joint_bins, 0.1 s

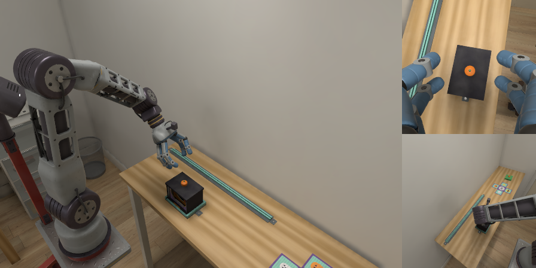R joints -12 2 130 135 -58 29, 678 -72 1054, 12 -59 -80, -98 -20 0, 69, tips 18 -43 147, 18 42 147, -18 43 147, -18 -43 147. Torso joints 372. Camera 160 -731 1767, 56 59 -58, 72 -70 -1

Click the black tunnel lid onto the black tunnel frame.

done
